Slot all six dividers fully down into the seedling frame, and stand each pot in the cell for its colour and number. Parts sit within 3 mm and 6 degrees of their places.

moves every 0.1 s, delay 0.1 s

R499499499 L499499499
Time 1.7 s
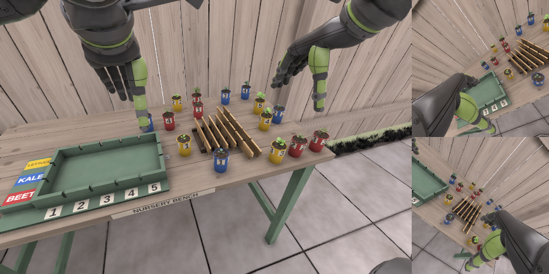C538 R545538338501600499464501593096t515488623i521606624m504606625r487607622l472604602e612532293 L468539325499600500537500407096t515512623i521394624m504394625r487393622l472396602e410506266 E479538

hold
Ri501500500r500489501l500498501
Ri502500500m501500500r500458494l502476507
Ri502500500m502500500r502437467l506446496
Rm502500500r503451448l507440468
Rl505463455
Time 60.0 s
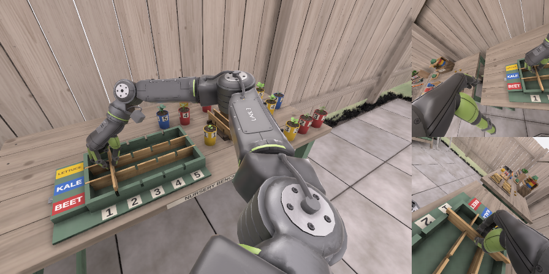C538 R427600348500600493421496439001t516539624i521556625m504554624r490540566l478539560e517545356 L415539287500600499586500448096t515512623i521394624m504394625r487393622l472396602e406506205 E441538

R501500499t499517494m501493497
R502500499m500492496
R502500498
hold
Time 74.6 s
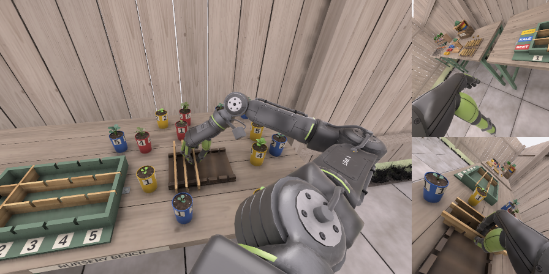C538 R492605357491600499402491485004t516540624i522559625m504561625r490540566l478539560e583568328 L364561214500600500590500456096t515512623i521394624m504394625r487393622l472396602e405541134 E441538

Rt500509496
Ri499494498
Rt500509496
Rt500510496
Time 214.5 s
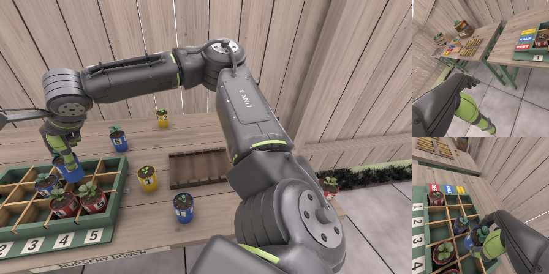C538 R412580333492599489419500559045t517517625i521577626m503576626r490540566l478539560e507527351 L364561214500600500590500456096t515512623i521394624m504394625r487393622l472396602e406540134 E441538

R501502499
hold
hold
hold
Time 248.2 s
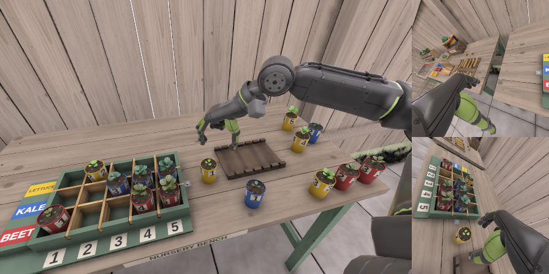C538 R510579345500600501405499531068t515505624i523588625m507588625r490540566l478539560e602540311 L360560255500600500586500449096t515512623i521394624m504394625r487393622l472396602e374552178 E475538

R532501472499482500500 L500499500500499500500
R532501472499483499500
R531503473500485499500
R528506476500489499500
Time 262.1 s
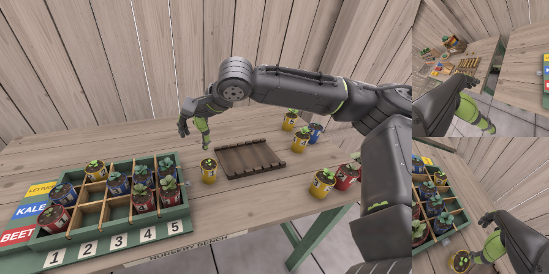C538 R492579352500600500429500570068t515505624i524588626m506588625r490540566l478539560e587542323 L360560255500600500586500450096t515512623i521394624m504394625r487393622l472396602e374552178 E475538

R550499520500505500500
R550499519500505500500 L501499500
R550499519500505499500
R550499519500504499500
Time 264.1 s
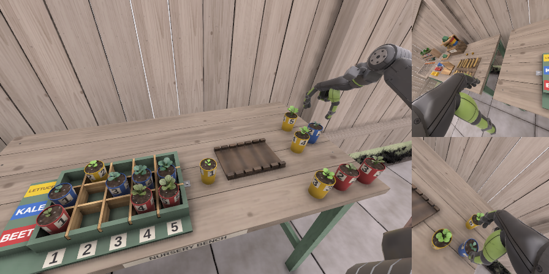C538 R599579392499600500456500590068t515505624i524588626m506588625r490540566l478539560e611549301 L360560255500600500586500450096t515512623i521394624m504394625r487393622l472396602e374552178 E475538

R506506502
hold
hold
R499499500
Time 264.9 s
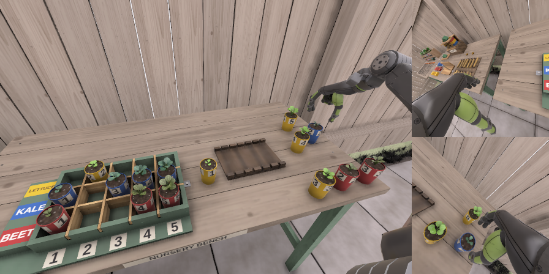C538 R605584394500600500457500590068t515505624i524588626m506588625r490540566l478539560e611550301 L360560255500600500586500450096t515512623i521394624m504394625r487393622l472396602e374552178 E475538

R500526497
R500526499
R499522500
R499515500
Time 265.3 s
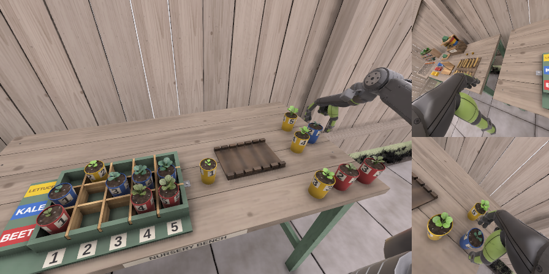C538 R605595393500600500457500590068t515505624i524588626m506588625r490540566l478539560e613552299 L360560255500600500586500450096t515512623i521394624m504394625r487393622l472396602e374552178 E475538

R500510499
R500505499
hold
R499499500
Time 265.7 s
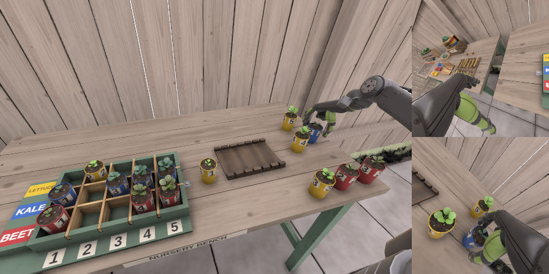C538 R605599393500600500457500590068t515505624i524588626m506588625r490540566l478539560e613553298 L360560255500600500586500450096t515512623i521394624m504394625r487393622l472396602e374552178 E475538

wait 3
R498499500
R497499500
hold
hold
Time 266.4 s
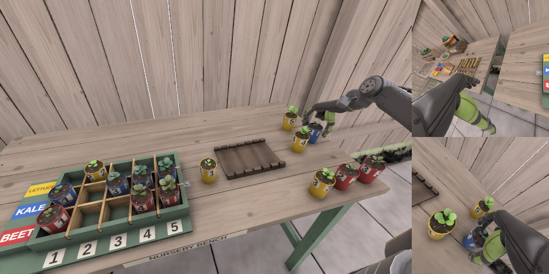C538 R605599393500600500457500590068t515505624i524588626m506588625r490540566l478539560e613553298 L360560255500600500586500450096t515512623i521394624m504394625r487393622l472396602e374552178 E475538

Rt501504500i498497500m498498500
Rt501510501i498495500m498497501
Ri498495500
Rt501509500i499495500m499497500
Ri499495500m500496500
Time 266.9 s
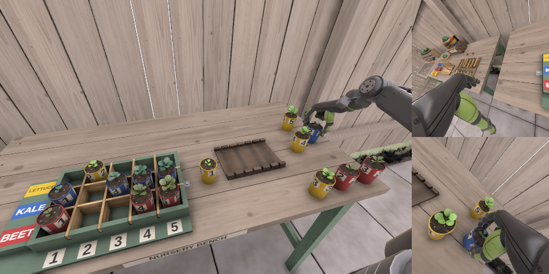C538 R605599393500600500457500590055t516514625i522583626m504585626r490540566l478539560e613553298 L360560255500600500586500450096t515512623i521394624m504394625r487393622l472396602e374552178 E475538

Rt501504500i500495500
Ri500496500m500497500
Ri500496500m500497500
Ri500495499m500497500
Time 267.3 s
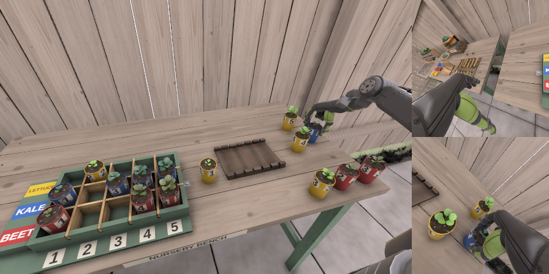C538 R605599393500600500457500590047t517518625i521579626m504581625r490540566l478539560e613553298 L360560255500600500586500450096t515512623i521394624m504394625r487393622l472396602e374552178 E475538

Rm500497500
Rt499500499m500497500
Rm500497500
R499498500m500497500
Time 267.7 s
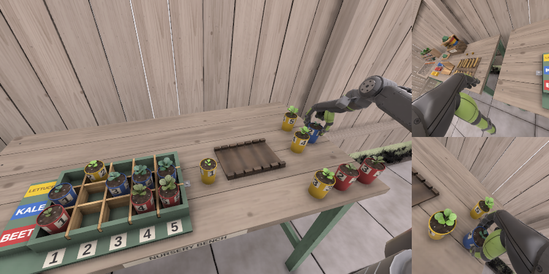C538 R605599393500600500457500590045t516516625i521576625m504577626r490540566l478539560e613553298 L360560255500600500586500450096t515512623i521394624m504394625r487393622l472396602e374552178 E475538

R499489500t500504500m500497500
R499478500
R500464499
R499453499500499500500
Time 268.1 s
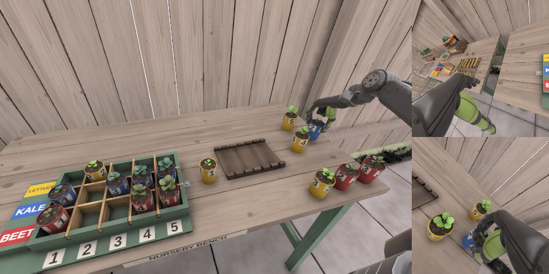C538 R604593393500600500457500590045t516516625i521576625m504576626r490540566l478539560e613552298 L360560255500600500586500450096t515512623i521394624m504394625r487393622l472396602e374552178 E475538

R497446498500498500500
R492446497500497500500
R479456491500496500500
R463469486499495500500
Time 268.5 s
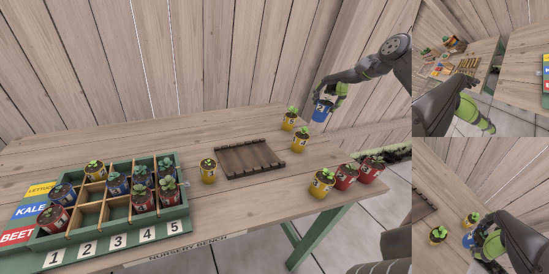C538 R602571392500600500454499589045t516516625i521576625m504576626r490540566l478539560e610549302 L360560255500600500586500450096t515512623i521394624m504394625r487393622l472396602e374552178 E475538

R454483482499495499500
R449494480500495500500
R448499479500496500500
R448499480500496501500
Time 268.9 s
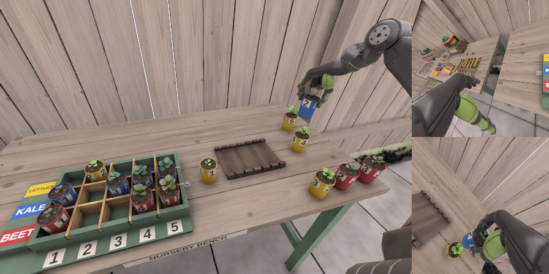C538 R582566384500600500448500585045t516516625i521576625m504576626r490540566l478539560e612549300 L360560255500600500586500450096t515512623i521394624m504394625r487393622l472396602e374552178 E475538

R448500480499495501500e499497499
R447500480499495500500
R447499480500495500500
R448500480500495500500
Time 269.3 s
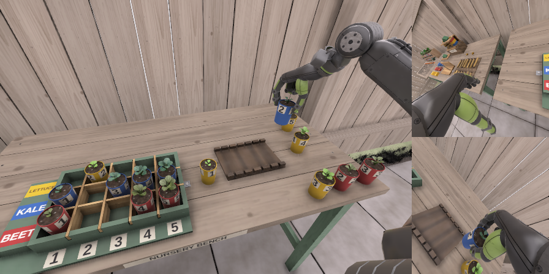C538 R559566376501600500442500582045t516516625i521576625m504576626r490540566l478539560e612548300 L360561255500600500586500450096t515512623i521394624m504394625r487393622l472396602e374552178 E475538

R449499480500495501500
R449499480499496501500e489493513
R449499480499496500500e486491516
R448498480500495500500e483490518
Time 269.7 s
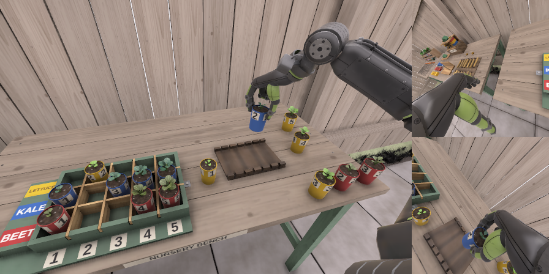C538 R537566367500600500437500577045t516516625i521576625m504576626r490540566l478539560e608546305 L360560255500600500586500450096t515512623i521394624m504394625r487393622l472396602e374552178 E475538

R448499480500495500500e481491519
R449499481500496500500e477488520
R449499481500496500500
R449499480500495501500
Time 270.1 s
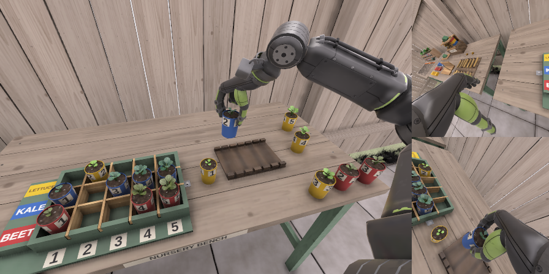C538 R517566360501600500432500574045t516516625i521576625m504576626r490540566l478539560e599541314 L360560255500600500586500450096t515512623i521394624m504394625r487393622l472396602e374552178 E475538

R449499480500495501500
R450499480500496500500
R450500480500496500500
R449500480500495500500e459487516
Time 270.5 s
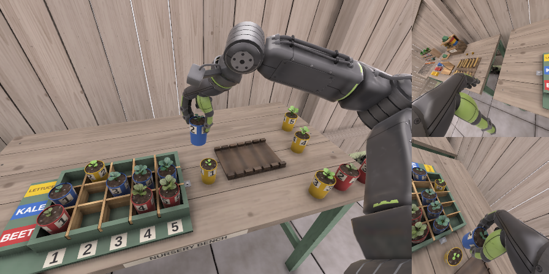C538 R492565351501600500427500568045t516516625i521576625m504576626r490540566l478539560e585537323 L360560255500600500586500450096t515512623i521394624m504394625r487393622l472396602e374552178 E475538

R449499480500495501500e457486513
R450498480500496501500e455488511
R450499480500496500500e453491509
R450499480500496500500e452492506
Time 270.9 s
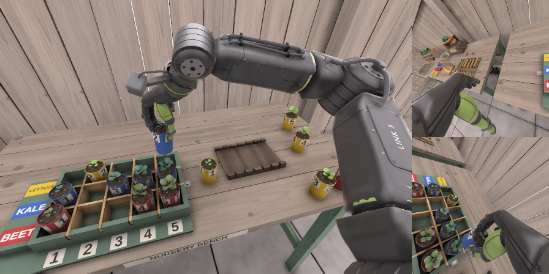C538 R469565342500600500422500563045t516516625i521576625m504576626r490540566l478539560e566531329 L360560255500600500586500450096t515512623i521394624m504394625r487393622l472396602e374552178 E475538

R450499480500496501500e452493503
R451499480500495501500e452494500
R451499480500495501500e451495496
R451500480500496501500e451497493
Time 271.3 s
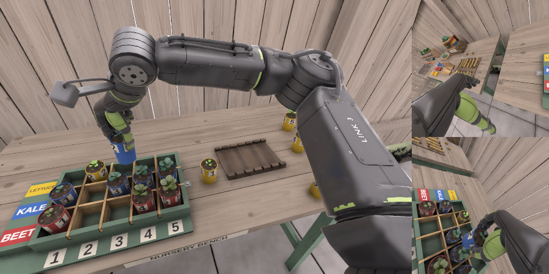C538 R447566334500600500418501557045t516516625i521576625m504576626r490540566l478539560e545528331 L360561255500600500586500450096t515512623i521394624m504394625r487393622l472396602e375552178 E475538

R452506480500496500500e452501491
R456514482500495500500e457506491
R470527488501496501500
R485535494
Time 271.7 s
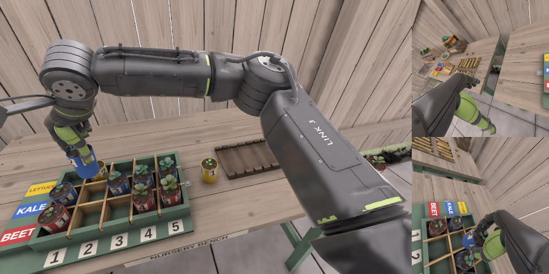C538 R428569327501600499415501552045t516516625i521576625m504576626r490540566l478539560e524528327 L360560255500600500586500450096t515512623i521394624m504394625r487393622l472396602e375552178 E475538

R496532498500499501500
R501521499
R502510499
hold
